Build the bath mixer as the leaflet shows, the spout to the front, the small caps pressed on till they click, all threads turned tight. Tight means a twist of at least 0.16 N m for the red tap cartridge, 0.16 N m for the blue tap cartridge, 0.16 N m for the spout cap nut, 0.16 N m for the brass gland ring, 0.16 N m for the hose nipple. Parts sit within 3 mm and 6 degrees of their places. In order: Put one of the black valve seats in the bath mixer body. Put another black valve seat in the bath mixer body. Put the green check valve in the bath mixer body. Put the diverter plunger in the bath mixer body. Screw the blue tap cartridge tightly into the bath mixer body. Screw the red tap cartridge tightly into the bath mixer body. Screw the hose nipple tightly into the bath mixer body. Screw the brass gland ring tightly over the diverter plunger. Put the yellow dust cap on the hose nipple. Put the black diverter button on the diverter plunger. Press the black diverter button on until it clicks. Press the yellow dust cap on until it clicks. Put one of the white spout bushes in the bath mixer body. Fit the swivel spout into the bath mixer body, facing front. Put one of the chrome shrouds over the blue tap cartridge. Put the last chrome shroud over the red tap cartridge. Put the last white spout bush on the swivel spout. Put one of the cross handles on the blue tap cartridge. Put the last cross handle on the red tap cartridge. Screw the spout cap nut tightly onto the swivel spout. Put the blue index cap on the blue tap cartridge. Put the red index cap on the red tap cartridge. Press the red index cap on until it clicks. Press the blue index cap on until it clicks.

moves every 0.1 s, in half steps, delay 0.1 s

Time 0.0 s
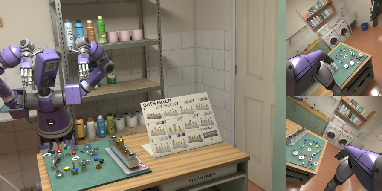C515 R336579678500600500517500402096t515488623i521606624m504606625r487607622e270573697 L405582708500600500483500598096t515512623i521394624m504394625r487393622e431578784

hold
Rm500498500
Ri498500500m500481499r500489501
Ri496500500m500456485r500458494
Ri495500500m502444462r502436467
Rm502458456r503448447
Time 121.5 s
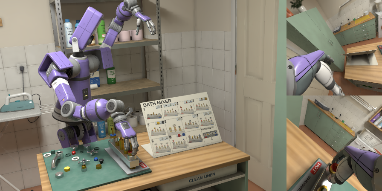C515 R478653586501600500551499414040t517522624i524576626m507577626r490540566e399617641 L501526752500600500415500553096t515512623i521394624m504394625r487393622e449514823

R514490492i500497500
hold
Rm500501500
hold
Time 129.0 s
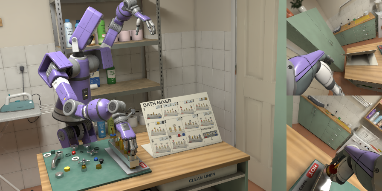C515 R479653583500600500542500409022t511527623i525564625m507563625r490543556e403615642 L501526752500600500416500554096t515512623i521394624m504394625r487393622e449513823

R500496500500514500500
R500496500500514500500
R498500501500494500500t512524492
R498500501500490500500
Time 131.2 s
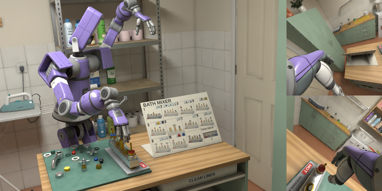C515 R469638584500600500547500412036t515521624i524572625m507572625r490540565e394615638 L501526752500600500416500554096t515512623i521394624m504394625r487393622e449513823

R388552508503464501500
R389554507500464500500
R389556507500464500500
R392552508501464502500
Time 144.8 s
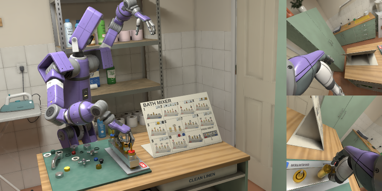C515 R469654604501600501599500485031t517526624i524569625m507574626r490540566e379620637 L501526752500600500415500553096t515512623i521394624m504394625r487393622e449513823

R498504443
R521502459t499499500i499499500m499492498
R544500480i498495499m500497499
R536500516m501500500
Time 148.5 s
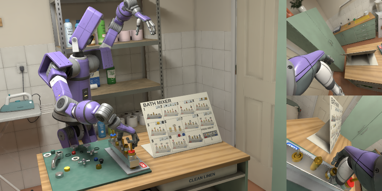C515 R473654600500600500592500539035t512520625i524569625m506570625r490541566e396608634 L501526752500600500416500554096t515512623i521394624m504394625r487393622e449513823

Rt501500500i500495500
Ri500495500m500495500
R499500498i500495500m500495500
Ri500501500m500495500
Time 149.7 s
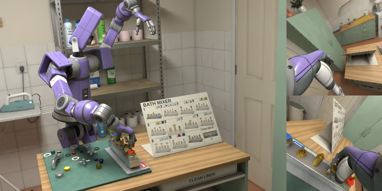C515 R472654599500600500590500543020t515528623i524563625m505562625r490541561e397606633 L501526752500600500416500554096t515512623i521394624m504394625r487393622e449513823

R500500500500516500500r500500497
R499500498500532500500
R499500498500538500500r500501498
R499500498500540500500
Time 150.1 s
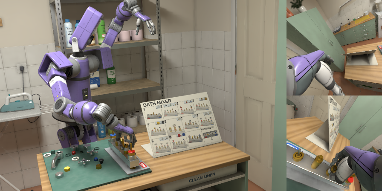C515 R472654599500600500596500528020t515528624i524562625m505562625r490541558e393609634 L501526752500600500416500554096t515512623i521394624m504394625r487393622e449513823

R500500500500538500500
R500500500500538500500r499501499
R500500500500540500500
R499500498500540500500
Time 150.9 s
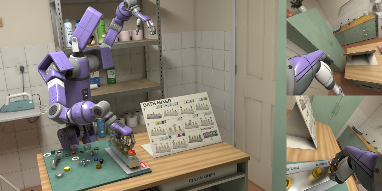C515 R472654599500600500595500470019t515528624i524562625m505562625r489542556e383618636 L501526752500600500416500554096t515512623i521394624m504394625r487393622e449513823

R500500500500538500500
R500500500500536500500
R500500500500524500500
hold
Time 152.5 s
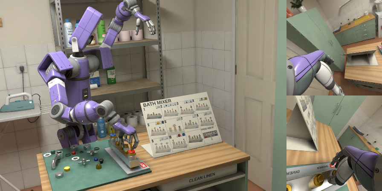C515 R476654602499600500597501477033t515520624i524568625m505568625r489542557e386618637 L501526752500600500416500554096t515512623i521394624m504394625r487393622e449513823

R436502518500486500500r500500502
R448500485500480500500t500501500m501501500r501499505
R484500458503470501500r501499506
R500502439501468502500i500501500
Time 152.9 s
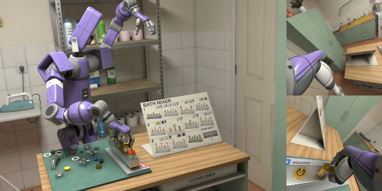C515 R469654604500600500600500494032t515525624i524569625m507574626r490541560e379618636 L500526753500600500415500553096t515512623i521394624m504394625r487393622e449513823

R505502440498468501500m498492498
R528502469500468500500m499492498
R548500498500468500500i498495499m500497499
R529498529498466501500m500501500r500500501
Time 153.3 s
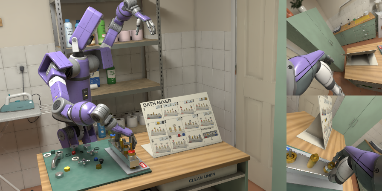C515 R473655595500600500598500520030t515524624i524571625m506568624r490541563e391610633 L501526752500600500416500554096t515512623i521394624m504394625r487393622e449513823

R494498539498468501500m500502501r500500502
R477498519500474500500
R476496499502480499500t506503500i500498500m500498500r500500502
R488498491500490500500i500496500m500495500
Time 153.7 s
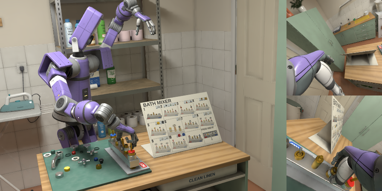C515 R472654600500600499591500541032t513522624i524569625m506569625r490540565e395608634 L501526752500600500416500554096t515512623i521394624m504394625r487393622e449513823

R497500495501496502500
R499502498t500499500i500496500m500496500
Ri500496500m500501500
Ri500496500
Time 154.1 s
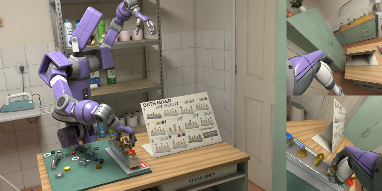C515 R472654599500600500590500544028t515522624i524565625m506565625r490540566e397606633 L501526752500600500416500553096t515512623i521394624m504394625r487393622e449513823

Rt500506499i500498499m500497499r500500499
Rt501515497i499494498m500492497r500500497
Rt502523494i498490497m500488496
Rt502521493i498489496m500488495r500500497
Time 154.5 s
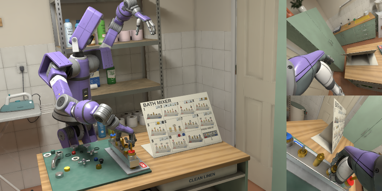C515 R472654599500600500590500544022t515528623i524564625m506565625r490541564e397606633 L501526752500600500416500553096t515512623i521394624m504394625r487393622e449513823

Rt502521493i498488496m499487495r500500497
Ri498487496
Rt501520494r500500497
R499500498500504500500r500500497
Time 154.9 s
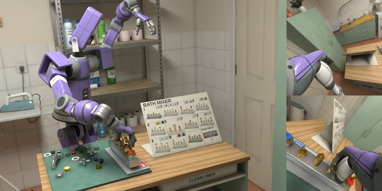C515 R472654599500600500590500544020t516529623i523564625m505564625r490541561e397606633 L501526752500600500416500554096t515512623i521394624m504394625r487393622e449513823

R499500498500518500500
R497500499498532501500r500501497
R497500499498538501500
R498500497499540498500
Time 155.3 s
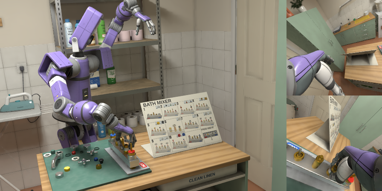C515 R472654599499600500596501529019t513529623i524563625m505564625r490541557e393609633 L501526752500600500416500554096t515512623i521394624m504394625r487393622e449513823

R498500497499540498500t505520493m500487495r499501499
R498500497500540500500
R498500497500540500500
R498500497500538500500t508520493r500501499
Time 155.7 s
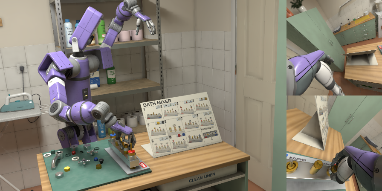C515 R472654599500600500600500500019t511529623i524562625m506564625r489542556e386614634 L501526752500600500416500553096t515512623i521394624m504394625r487393622e449513823

R498500497500530500500
R497500495500520500500
R497500495500516500500t510521493m500486494e491500496
R500500500500498500500e500500500
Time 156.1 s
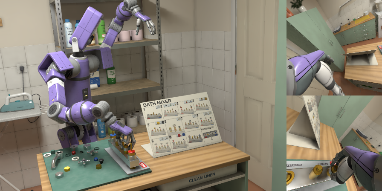C515 R472654599500600500598500482019t510530623i524562625m506564625r490543555e383617635 L501526752500600500416500553096t515512623i521394624m504394625r487393622e449513823

Rt511521493
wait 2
Rt512521493
Rt510517495i498492497m499488495
Rt504507498i499497499m499495498
Rt499500500i500501500m500501500
Rt499499500i500501500
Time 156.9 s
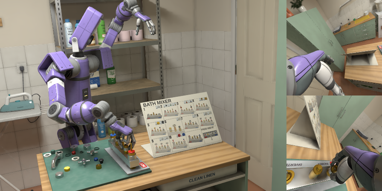C515 R472654599500600500599500484020t511529623i524562625m506565625r490543555e383616635 L501526752500600500416500554096t515512623i521394624m504394625r487393622e449513823

Rt500498500i500502500m501502500
R499496498t501498500i500502500m500502500
R500492500t501495500i500506500m500505500r500499501
R500482500t502495501i499508500m500506500r500499505
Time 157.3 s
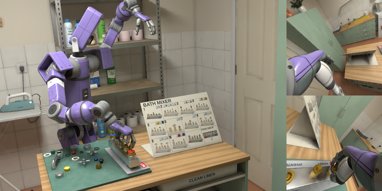C515 R472653599500600500599500484026t511526623i524566625m507568626r490543555e383616635 L501526752500600500416500554096t515512623i521394624m504394625r487393622e449513823

R500472500t503496501m500504500r500498508
R493458497t503498501i500503501r500498508
R481452495
R449468489m499500500r500499503
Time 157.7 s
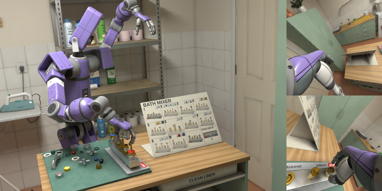C515 R470646599500600500599500484036t514521624i524573626m507572626r490541564e383615634 L501526752500600500416500554096t515512623i521394624m504394625r487393622e449513823

R417498483500502500500t501500500
R399524478
R395542478i500500499
R406556481
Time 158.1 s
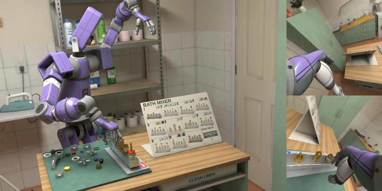C515 R452647595500600499599500483036t515521624i524572626m506572626r490540565e368615632 L501526752500600500416500554096t515512623i521394624m504394625r487393622e449513823

R424564483
R450562488
R472556493
R489540497
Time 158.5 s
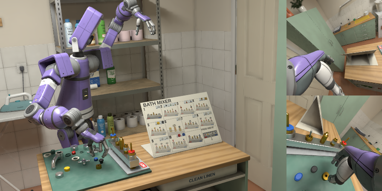C515 R438660592500600500599500483036t515521624i524572625m506572626r490540565e353616635 L501526752500600500416500554096t515512623i521394624m504394625r487393622e449514823

R497522499
R500510500
R500504500
hold
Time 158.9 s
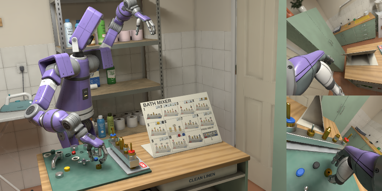C515 R437665592500600500599500483036t515521624i524572625m506572626r490540566e353618636 L501526752500600500416500554096t515512623i521394624m504394625r487393622e449513823

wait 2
R501504502500496500500
R501508502500490500500
R500512500500482500500
R502516499502478499500
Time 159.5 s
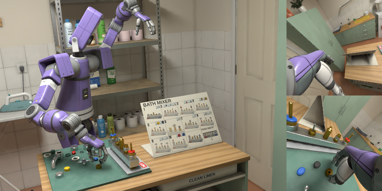C515 R437666592500600500599500486036t515521624i524572625m506572626r490540565e353618636 L501526752500600500416500554096t515512623i521394624m504394625r487393622e449513823

R500524500501482502500
R500530500501488502500
R501526502
R501516502t500503500i500498500m500497499
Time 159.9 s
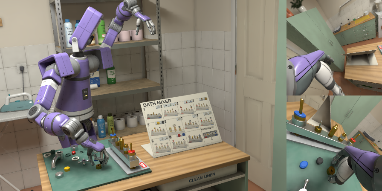C515 R437671592499600500600501500036t515521624i524572625m506572626r490540566e357619636 L501526752500600500416500554096t515512623i521394624m504394625r487393622e449513823

R497510499t500505500i500496500m500494499
R499504498500498500500m500495500
Rt500504500i500496500m500496500
Rt500504500i500496500m500496500
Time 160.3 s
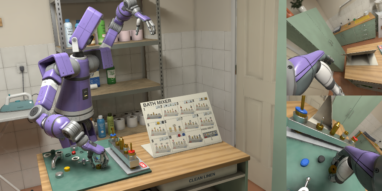C515 R437673592500600501600500501028t515525624i524569625m506568625r490540566e358619637 L501526752500600500416500554096t515512623i521394624m504394625r487393622e449513823

R500502500500502500500t500504500i500496500m500495500
Rt500499500i500496500
Ri500496500m500501500
Rt500504499i499500500m500499499
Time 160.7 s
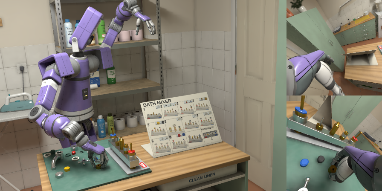C515 R437673592500600501600500500022t515527625i524565625m506564626r490540566e358619637 L501526752500600500416500554096t515512623i521394624m504394625r487393622e449513823

R498500501t501510498i499499500m500497499r500501498
Rt501511498m500496499r500500497
Rt501507498i500498499
Rt500507498i499497498r500500497
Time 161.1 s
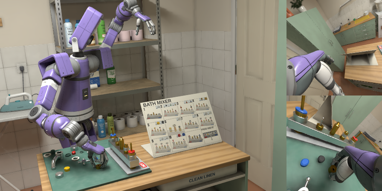C515 R437673592500600501600500500021t515529624i524565626m506564625r490540564e357620637 L501526752500600500416500554096t515512623i521394624m504394625r487393622e449513823

Rr500500497
Ri499497499
Rr500501497
R502494499
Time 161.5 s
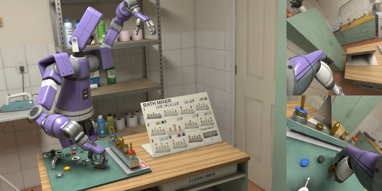C515 R437673592500600501600500500021t515529624i523565625m506564625r490540560e357620637 L501526752500600500416500554096t515512623i521394624m504394625r487393622e449513823

R502484499500498500500
R500468500r500501498
R502452503499498498500
R507434512499492498500m500495498r500501498
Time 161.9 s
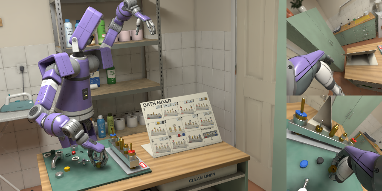C515 R437670592500600501600500501021t515529624i523565625m506564625r490541558e357618636 L501526752500600500416500554096t515512623i521394624m504394625r487393622e449513823

R515424524500486500500t500508498i500496499r500501499
R526428543500476500500t500510498i500495499m500494497
R535442556500468500500
R541456562500462500500m500494498
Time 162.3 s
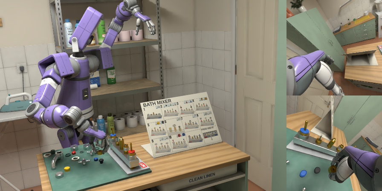C515 R440655598500600500599500512021t515529624i524565625m506564625r490543556e356614633 L501526752500600500416500554096t515512623i521394624m504394625r487393622e449513823

R541470562500462500500
R539476563501462502500
R538478561501464502500
R538480559502466499500
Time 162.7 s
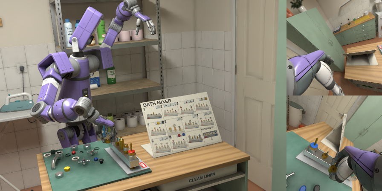C515 R449647611500600499592500540020t515529624i524565625m506564625r490543556e364613631 L501526752500600500416500553096t515512623i521394624m504394625r487393622e449513823

R536484555502468499500
R530490545500472500500
R520498532500480500500
R512504519502490499500
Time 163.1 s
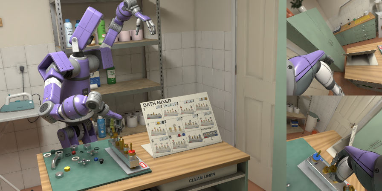C515 R457643623500600499579500561020t515529624i524565625m506564625r490543556e374614632 L501526752500600500416500553096t515512623i521394624m504394625r487393622e449513823

R505506509502496499500
R501504502500498500500
R500502500
hold
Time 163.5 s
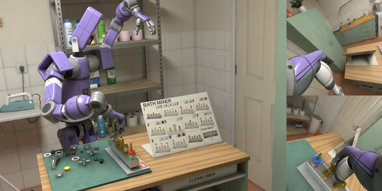C515 R458644626500600500576500565020t515529624i524565625m506564625r490543556e376614632 L501526752500600500416500554096t515512623i521394624m504394625r487393622e449513823

R500502500
hold
R500500500
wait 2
R500504500t502510497
R500508500
